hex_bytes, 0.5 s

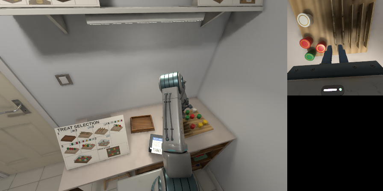R 283 765 589, 1 100 0, 28 0 -96, 16. Base. Head -14 40. Camera 855, 0 64 77, 100 0 0

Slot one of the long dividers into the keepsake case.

88080CA6C7FF8027D4D9C800800800800800
